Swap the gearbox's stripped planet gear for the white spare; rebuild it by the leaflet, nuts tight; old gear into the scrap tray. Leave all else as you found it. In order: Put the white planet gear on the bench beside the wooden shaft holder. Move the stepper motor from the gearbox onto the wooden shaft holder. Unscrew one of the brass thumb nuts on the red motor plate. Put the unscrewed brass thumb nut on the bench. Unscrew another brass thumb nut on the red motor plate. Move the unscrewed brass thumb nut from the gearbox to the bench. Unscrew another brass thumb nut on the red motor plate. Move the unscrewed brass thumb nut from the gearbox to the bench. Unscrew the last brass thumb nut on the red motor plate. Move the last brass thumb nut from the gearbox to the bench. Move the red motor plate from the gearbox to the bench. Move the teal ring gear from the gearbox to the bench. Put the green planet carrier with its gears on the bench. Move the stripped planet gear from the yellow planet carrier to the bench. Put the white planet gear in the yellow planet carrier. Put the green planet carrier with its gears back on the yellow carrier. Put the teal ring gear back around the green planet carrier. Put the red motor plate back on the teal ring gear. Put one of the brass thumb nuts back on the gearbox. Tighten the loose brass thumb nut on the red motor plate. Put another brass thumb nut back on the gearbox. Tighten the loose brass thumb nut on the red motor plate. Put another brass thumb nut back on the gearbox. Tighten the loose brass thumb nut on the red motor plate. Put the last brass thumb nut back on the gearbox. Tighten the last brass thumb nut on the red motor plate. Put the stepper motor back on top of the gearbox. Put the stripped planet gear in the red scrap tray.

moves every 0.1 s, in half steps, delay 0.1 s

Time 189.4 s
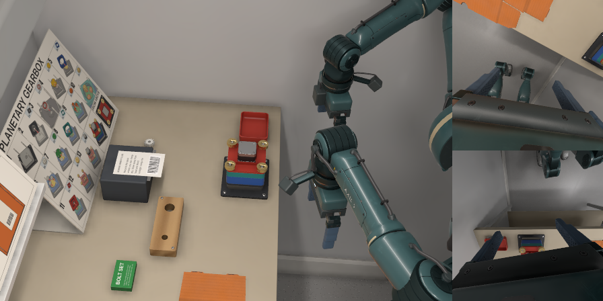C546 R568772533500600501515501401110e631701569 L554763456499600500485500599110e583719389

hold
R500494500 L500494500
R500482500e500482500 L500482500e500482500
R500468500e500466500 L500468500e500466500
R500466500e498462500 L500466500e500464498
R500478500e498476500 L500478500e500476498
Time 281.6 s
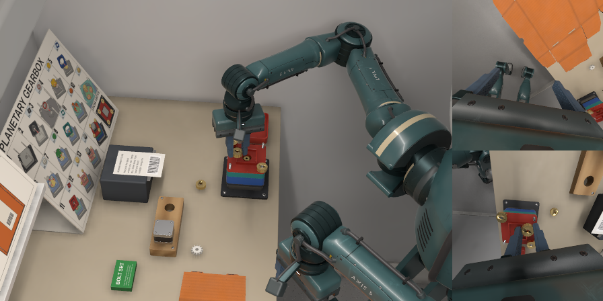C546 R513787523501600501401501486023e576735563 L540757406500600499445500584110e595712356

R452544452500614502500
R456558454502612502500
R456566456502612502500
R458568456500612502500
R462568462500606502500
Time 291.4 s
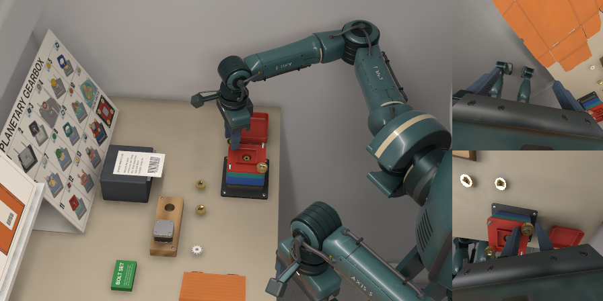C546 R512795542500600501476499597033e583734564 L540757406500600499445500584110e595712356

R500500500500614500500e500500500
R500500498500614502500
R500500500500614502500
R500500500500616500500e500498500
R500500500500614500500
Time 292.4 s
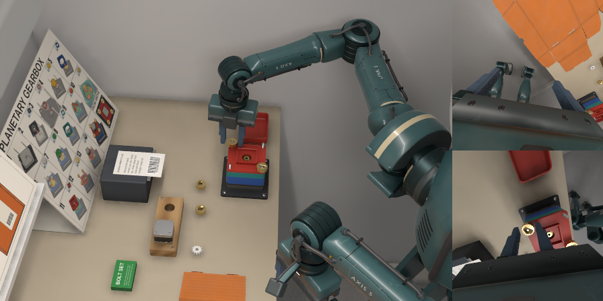C546 R512795542500600501596500471030e583733564 L540757406500600499445500584110e595712356

R498500500
R498500500500492500500
R498500500500452500500
R498500500500410500500e498506500
R498500500500388500500
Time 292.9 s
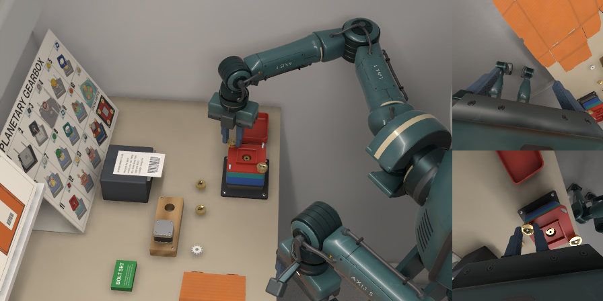C546 R512795542500600501596500474023e583732564 L540757406500600499445500584110e595712356

R498500500500384500500
R498500500500384500500e498504500
R498500500500384500500
R498500500500382500500e498506500
R498500500500382500500
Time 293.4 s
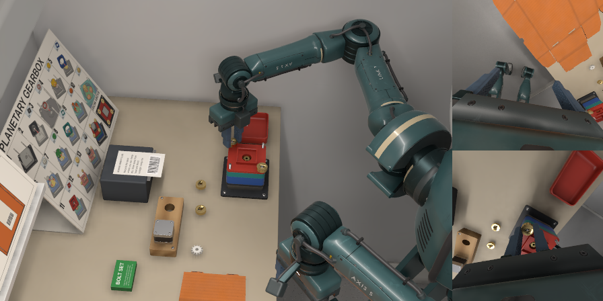C546 R512795542500600501572499570023e583733564 L540757406500600499445500584110e595712356

R498500500500384498500
R498500500500384498500e496506500
R498500500500384500500
R498500500500382500500
R498500500498382500500e504506502
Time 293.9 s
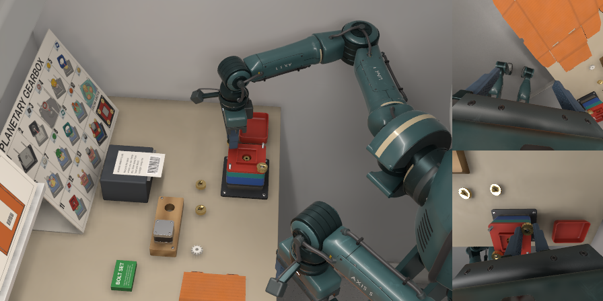C546 R512795542501600501474499596023e583734564 L540757406500600499445500584110e595712356

R498500500498384500500
R498500500498386500500
R498500500500384500500e498508500
R498500500500384498500
R498500500500384498500
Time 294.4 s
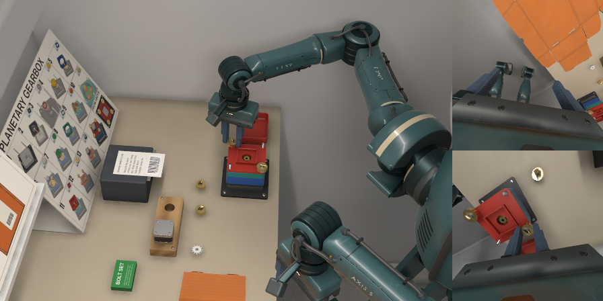C546 R512795542500600501403500523023e583735565 L540757406500600499445500584110e595712356

R498500500498384500500
R498500500498384500500e500504500
R498500500500386500500
R498500500500384500500e498508500
R498500500500384500500
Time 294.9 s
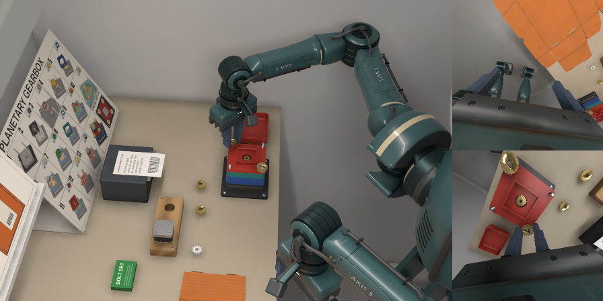C546 R512795542500600501432501426023e583736565 L540757406500600499445500584110e595712356

R498500500500392500500
R498500500500432500500
hold
R498500500500496500500
hold
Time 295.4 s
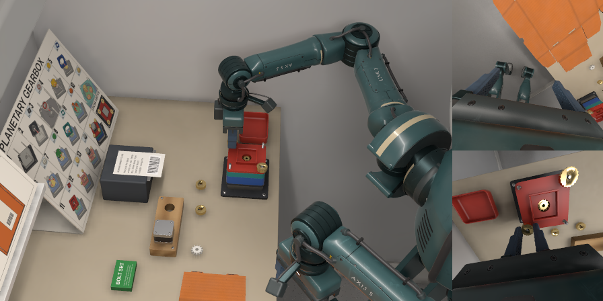C546 R512795542500600501499501400023e583736565 L540757406500600499445500584110e595712356

R498500500500500500510
hold
hold
hold
R500500500500508500500
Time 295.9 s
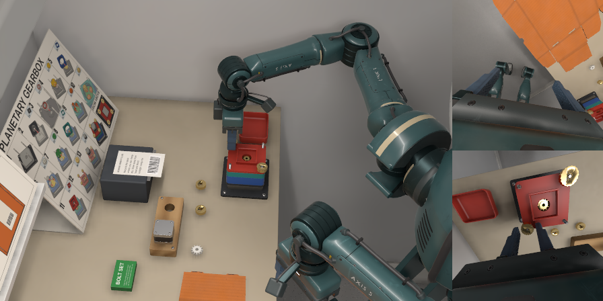C546 R512795542500600501499501400033e583736565 L540757406500600499445500584110e595712356

R500500500500548500500e498506500
R500500500500590500500
R500500500500608500500
R502500500500612500500e500500500
R500500500500614500500
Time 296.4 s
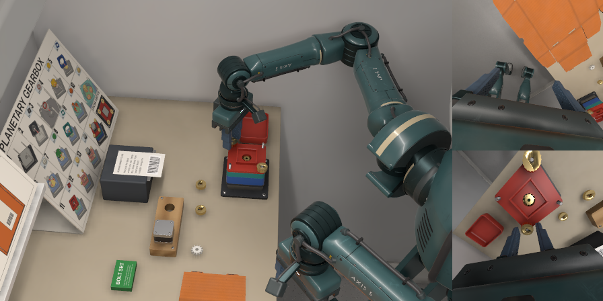C546 R512795542500600501439501421033e583736565 L540757406500600499445500584110e595712356

R500500500500614500500
R500500500500614500500e500500500
R500500500502614500500
R500500500502614500500
R500500500500614502500e502498500
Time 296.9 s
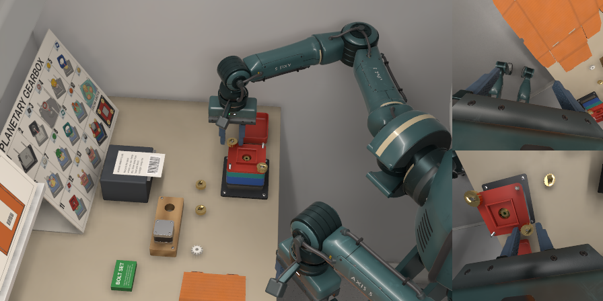C546 R512795542501600501401501515033e583735564 L540757406500600499445500584110e595712356

R502500500500612502500
R502500500500614500500e500500500
R500500500500614500500
R498502500500614500500e500498500
R500502500502614500500
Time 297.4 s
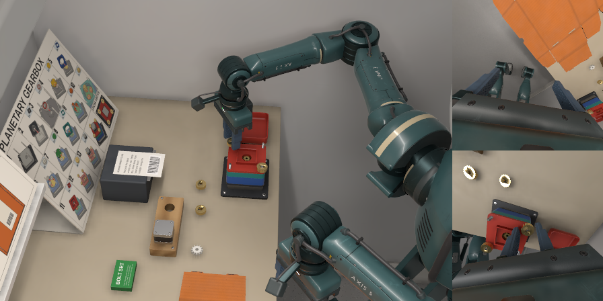C546 R512795542500600501464499593033e583734564 L540757406500600499445500584110e595712356

R500500500502614500500e500498500
R500498498500614502500
R500500500500614502500e500502500
R500500500500614500500
R500500500500614500500
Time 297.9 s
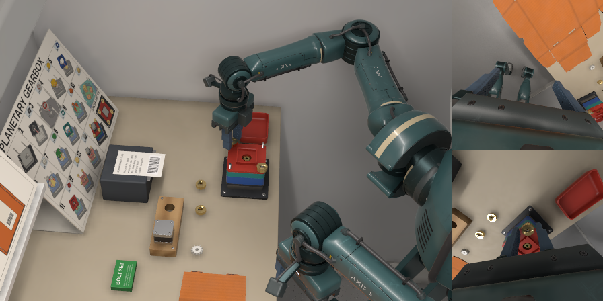C546 R512795542500600501564499577033e583734564 L540757406500600499445500584110e595712356

R500500500500614500500e500498500
R500500500500614500500
R498500500500612500500
R500500500502612500500e500498500
R500500500502614500500
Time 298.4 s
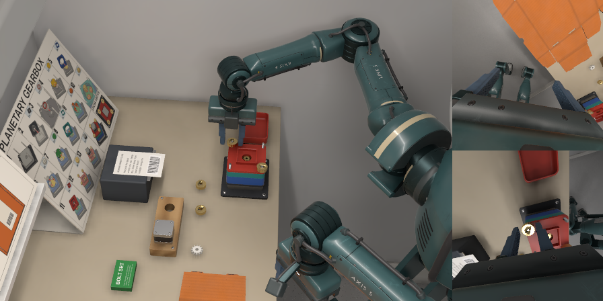C546 R512795542500600501598500482033e583732564 L540757406500600499445500584110e595712356

R500502500500606500480
R500500500500568500500
hold
hold
R498500500500492502500
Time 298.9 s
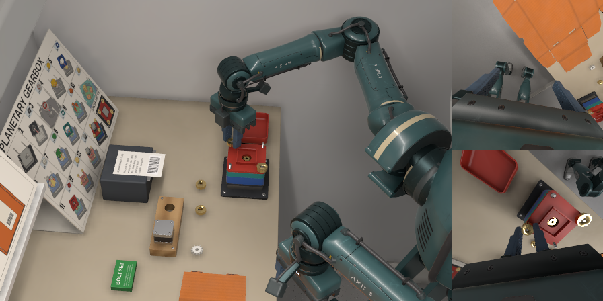C546 R512795542501600501570500428023e583731564 L540757406500600499445500584110e595712356

R498500500500452502500e504508502
R498498500500410500500
R500498500500390500500
R500500500500386500500e498508500
R498500500500386500500
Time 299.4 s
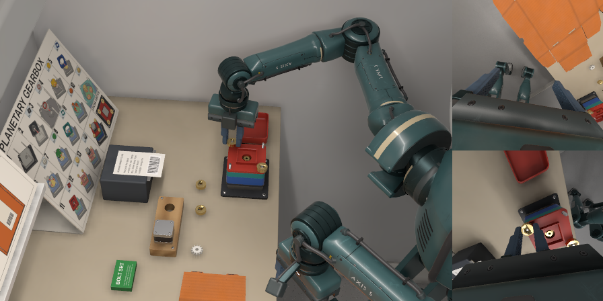C546 R512795542500600501599500486023e583732564 L540757406500600499445500584110e595712356

R498500500500386500500
R498500500500386498500e498502500
R498498500500386498500
R498500500500386500500e498508500
R498500500500386500500
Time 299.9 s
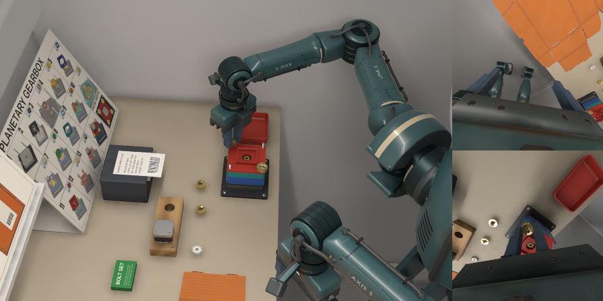C546 R512795542501600501561499579023e583733564 L540757406500600499445500584110e595712356

R498500500500386500500
R498500500498386500500e500502500
R498500500498386500500
R498500500500386500500e498506500
R498500500500386500500
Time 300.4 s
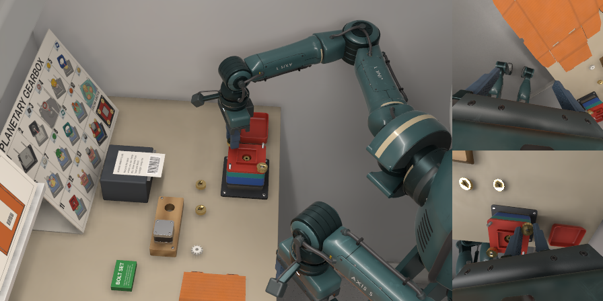C546 R513795542500600501461499592023e583734564 L540757406500600499445500584110e595712356

R498500500500386498500
R498500500500386498500e498504500
R498500498498386498500
R498500498498386498500e496510500
R498500498498386500500
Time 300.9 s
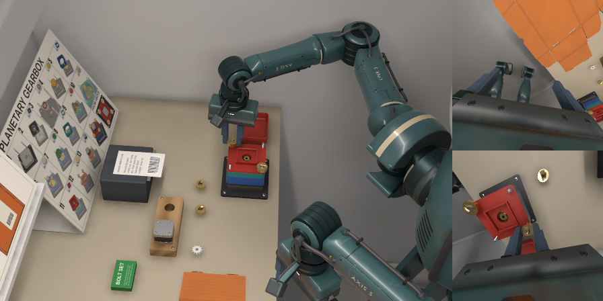C546 R512795542500600501401500511023e583735565 L540757406500600499445500584110e595712356

R498500498498386500500
R498500498500386498500e498502500
R498500498500386498500
R498500498500386498500
R498500498500386500500e498506500
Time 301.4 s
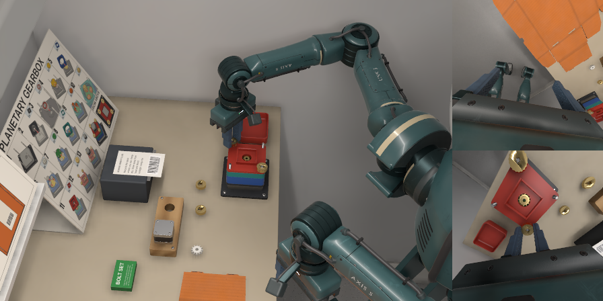C546 R512795542500600501441501419023e583736565 L540757406500600499445500584110e595712356

R500500498500394500500
R500500500500434500500
R500500500500474500500
hold
hold
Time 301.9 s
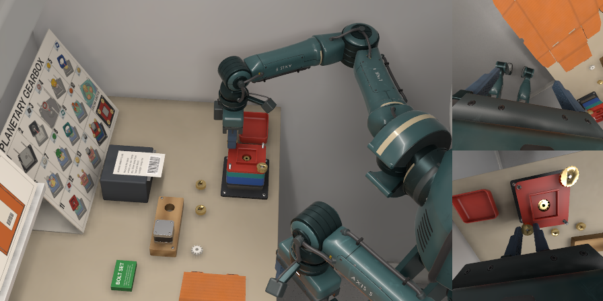C546 R512795542500600502499502400023e583736565 L540757406500600499445500584110e595712356

R500500500500500500510
hold
hold
hold
R500500500500508500500
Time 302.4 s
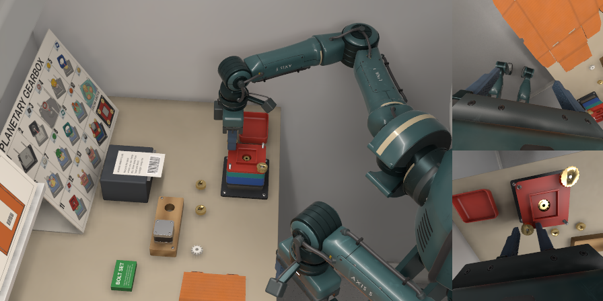C546 R512795542500600501499501400033e583736565 L540757406500600499445500584110e595712356

R500500500500548500500
R500500500500590500500e498504500
R500500500500612500500
R500500500500616500500
R500500500500616500500e500500500
